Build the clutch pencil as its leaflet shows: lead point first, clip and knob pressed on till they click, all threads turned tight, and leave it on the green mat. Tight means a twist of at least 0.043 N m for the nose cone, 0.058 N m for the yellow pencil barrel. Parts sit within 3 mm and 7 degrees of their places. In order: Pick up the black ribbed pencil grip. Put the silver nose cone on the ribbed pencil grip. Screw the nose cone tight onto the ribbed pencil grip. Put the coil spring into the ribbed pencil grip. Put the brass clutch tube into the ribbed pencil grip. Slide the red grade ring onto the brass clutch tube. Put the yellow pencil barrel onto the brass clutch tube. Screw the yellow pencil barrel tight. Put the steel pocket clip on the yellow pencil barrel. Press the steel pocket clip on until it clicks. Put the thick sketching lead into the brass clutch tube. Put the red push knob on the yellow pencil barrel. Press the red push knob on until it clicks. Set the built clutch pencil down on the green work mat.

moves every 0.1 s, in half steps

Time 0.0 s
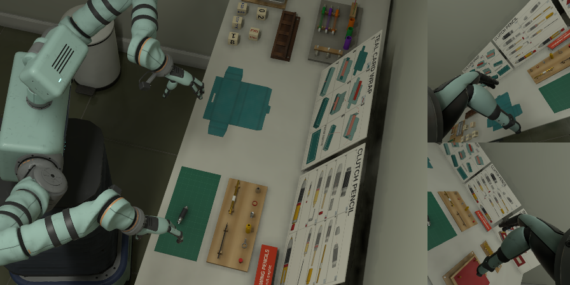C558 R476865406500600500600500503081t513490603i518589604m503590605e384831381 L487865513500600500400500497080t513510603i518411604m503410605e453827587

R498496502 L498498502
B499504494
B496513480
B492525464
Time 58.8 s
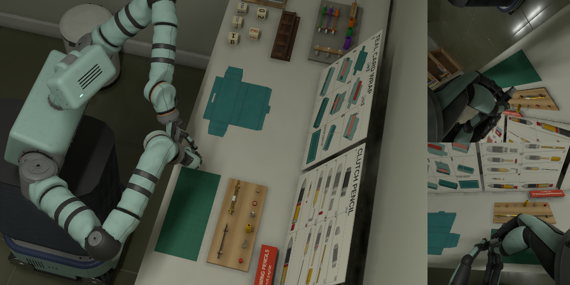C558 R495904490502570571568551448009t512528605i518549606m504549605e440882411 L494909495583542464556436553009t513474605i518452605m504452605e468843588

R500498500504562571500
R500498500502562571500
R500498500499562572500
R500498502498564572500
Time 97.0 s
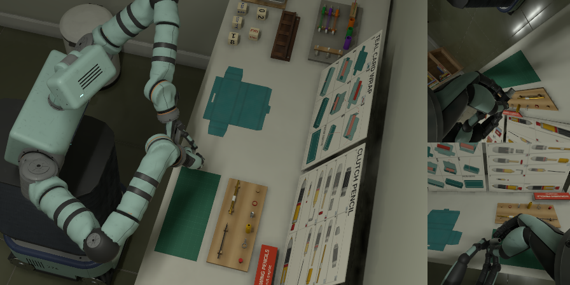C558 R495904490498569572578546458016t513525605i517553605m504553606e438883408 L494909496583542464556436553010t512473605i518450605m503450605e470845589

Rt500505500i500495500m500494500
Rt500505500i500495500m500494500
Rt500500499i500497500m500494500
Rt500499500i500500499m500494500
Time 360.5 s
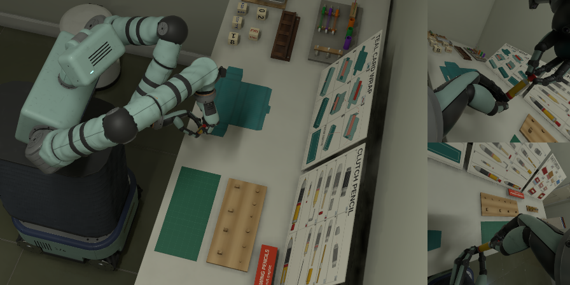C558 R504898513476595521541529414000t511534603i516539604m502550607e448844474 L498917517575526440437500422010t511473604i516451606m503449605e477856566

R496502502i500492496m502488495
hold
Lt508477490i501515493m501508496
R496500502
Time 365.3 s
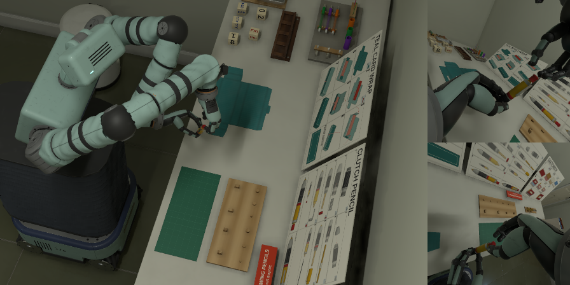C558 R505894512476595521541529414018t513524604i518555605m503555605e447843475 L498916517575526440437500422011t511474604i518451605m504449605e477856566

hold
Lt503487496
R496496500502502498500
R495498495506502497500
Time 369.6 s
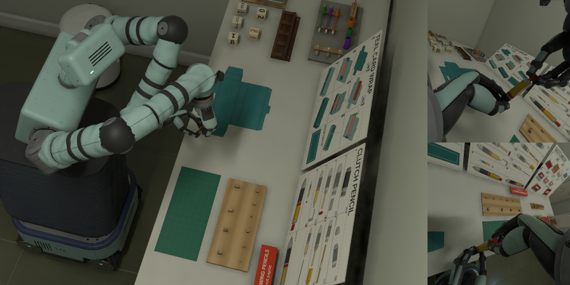C558 R503898511480594529541535415007t512528605i518550606m503545604e447845467 L498916517575526440437500422011t513474605i518451605m504449605e477856566

Rt500497500i500503500m500504500
R498496502t500492500i500508500m500510501
Rm500511501
hold
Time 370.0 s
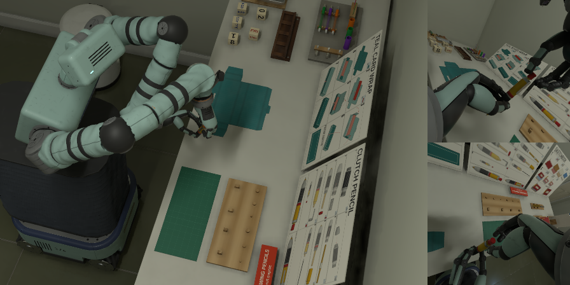C558 R503898511480594529541535415023t512521605i518557606m503556605e447845467 L498916517575526440437500422011t514474605i518451606m504450605e477856566

hold
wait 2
Lt501486495
hold
hold
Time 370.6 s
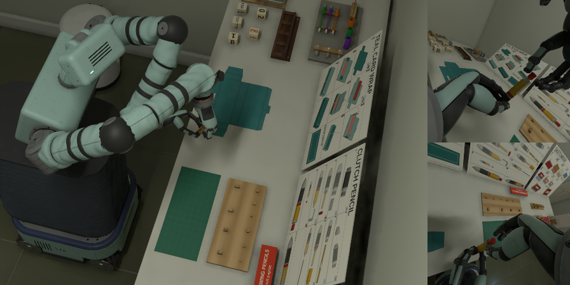C558 R503898511480594529541535415026t512520605i518559606m503558605e447845467 L498916517575526440437500422011t513473604i518451606m504449605e477856566

hold
R500494500
R500488498
R503478494
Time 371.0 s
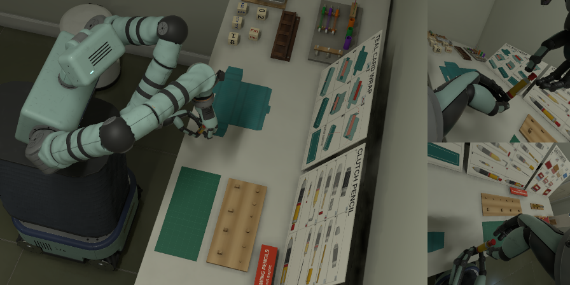C558 R504897510480594529540535415026t512520605i518559606m503558605e447844467 L498916517575526440437500422011t513473604i518451606m504449605e477856566

R505468491
R505468493
R503476494
R502484496
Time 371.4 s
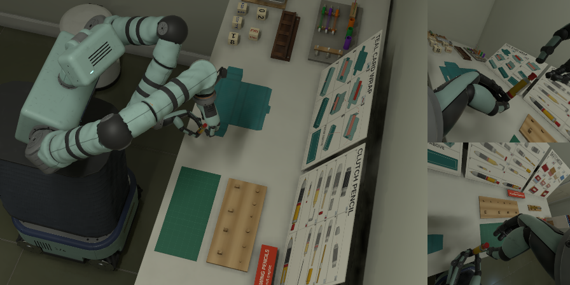C558 R505891509480594529541535416026t512520605i518559606m503558605e445843469 L498916517575526440437500422011t513473604i518451606m504449605e477856566

hold
hold
R496496502
hold
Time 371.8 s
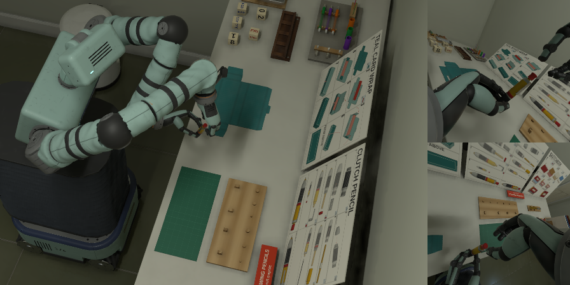C558 R505891508480594529541535415026t512520605i518559606m503558605e445842469 L498916517575526440437500422011t513473604i518451606m504449605e477856566

hold
hold
hold
R497494494
R494490483
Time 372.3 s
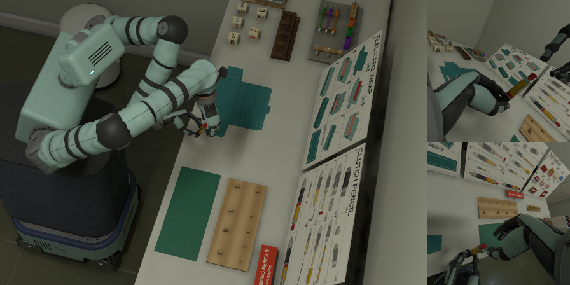C558 R505890508480594529540535415026t512520605i518559606m503558605e445842468 L498916517575526440437500422011t513473604i518451606m504449605e477856566

R488482466
R484476450
R480472429498498498500 L497500494507500505500
R476472411496492496500 L496502483517500508500
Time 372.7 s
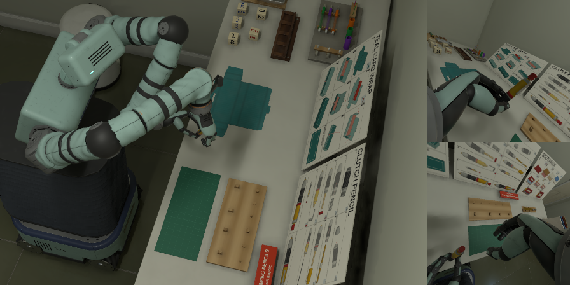C558 R502885494481594528542534416026t512520605i518559606m503558605e440840460 L498917516575530441437502422011t513473604i518451606m504449605e478856567

R474480392491482493500 L495506471529500513500
R472486380487474488500e444510413 L495510461540500519500
R471488374486472486500e441528402 L495510457546500524500
R469490371486470484500e437540404 L495510455545502525500
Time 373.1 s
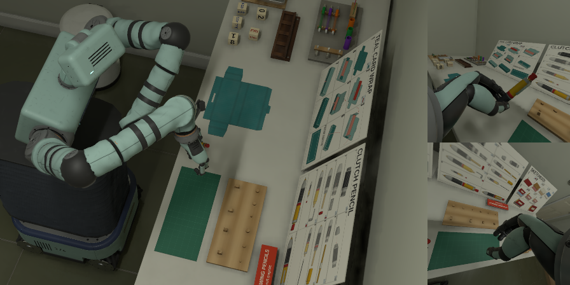C558 R497883467486598517560522423026t512520605i518559606m503558605e426842440 L497920508568558455436516425011t513473604i518451606m504449605e479861564

R469490373486470484500e434550410 L495512455543506527500
R470490376486472486500e435552422 L495512455543508531500t503487496
R473490388485474488500 L497512455540510533500
R475490404487478488500 L497514455536512534500
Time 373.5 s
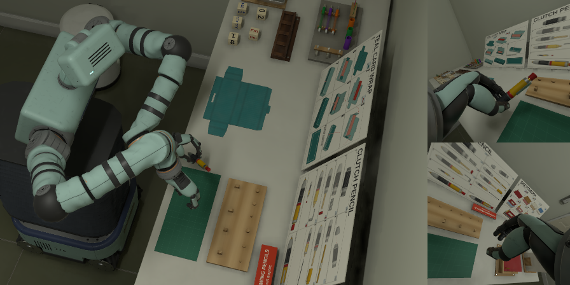C558 R492882442494600507576509435026t512520605i518559606m503558605e411852423 L496924499551581472429522433011t513473604i518451606m504449605e480869559

R481492423491482491500 L497516455534514536500
R485494440493486493500 L499516456530514538500e502564470
R491494461495492495500 L501524460524512535500e498568468
R494494479496494498500 L500534470519510528500
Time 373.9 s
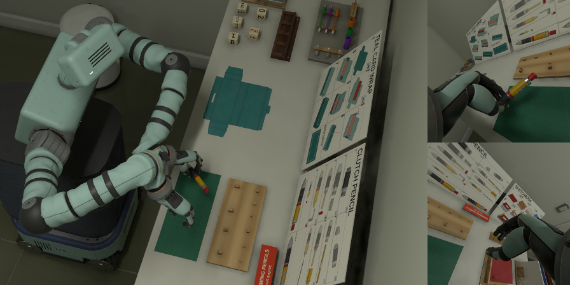C558 R489881427499600501583501444026t512520605i518559606m503558605e402858417 L496931488521597492417513445011t513473604i518451606m504449605e480880552

R497496492 L498540484510508515500
L498540496504504504500
L498530502
L498518502
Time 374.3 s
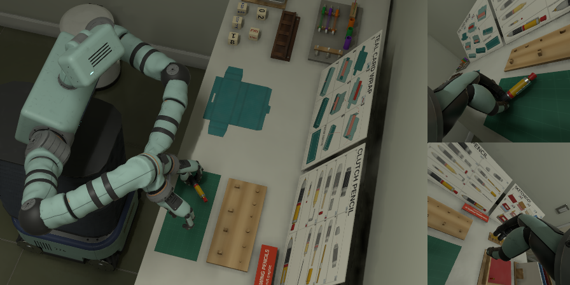C558 R489881426499600500583501445026t512520605i518559606m503558605e401859417 L495939487516599495415511448011t513473604i518451606m504449605e479889550

L498508502
hold
hold
hold
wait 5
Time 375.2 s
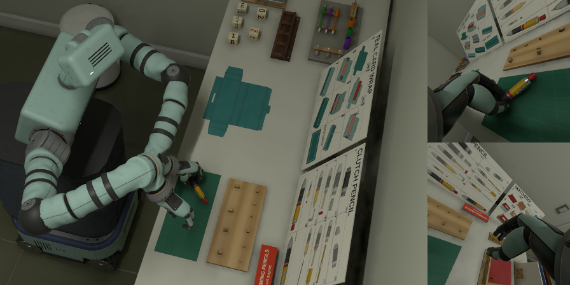C558 R489881426499600500583501445026t512520605i518559606m503558605e401859417 L495940486516599495415511448011t513473604i518451606m504449605e479890550

R497494506 L499494506
Lt501487496
L498496504
hold
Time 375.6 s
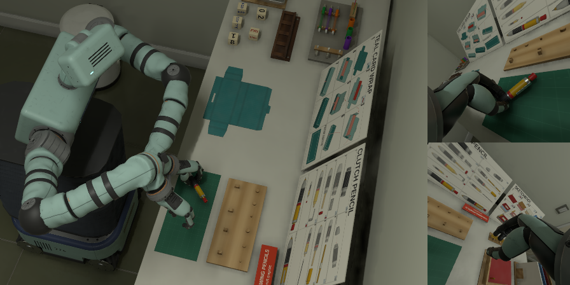C558 R489881427499600500583501445026t512520605i518559606m503558605e401859417 L496940487516599495415511448011t513473604i518451606m504449605e480890550

hold
L498498502
L498502502
L498504504
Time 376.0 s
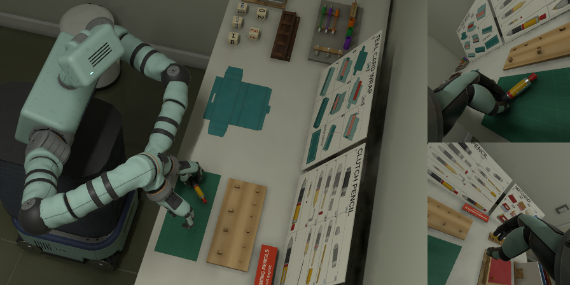C558 R489881427499600500583501445026t512520605i518559606m503558605e401859417 L495941487516599495415511448011t513473604i518451606m504449605e480890550

L500504504
L500504502
L498502502
hold
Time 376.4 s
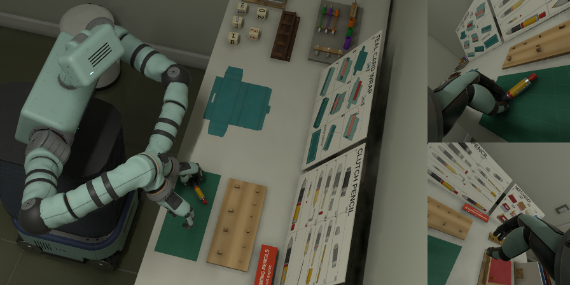C558 R489881427499600500583501445026t512520605i518559606m503558605e401859417 L496942487516599495415511448011t513473604i518451606m504449605e480892550

L498498504
hold
hold
Lt501493498i499505498m500502499
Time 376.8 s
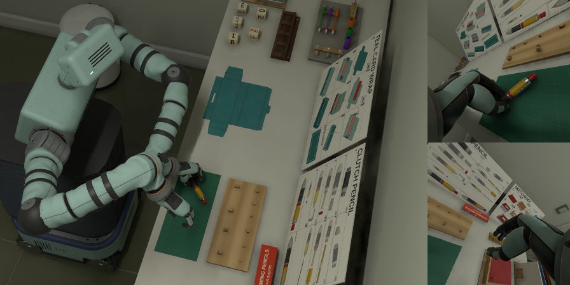C558 R489881427499600500583501445026t512520605i518559606m503558605e401859417 L496942487516599495415511448011t513473604i518451606m504449605e480892550

Lt499500500i500501500m500501500
Lt500501500i500499500m500499500
Lt500502500i500499500m500498500
Lt500503500i500498500m500497500
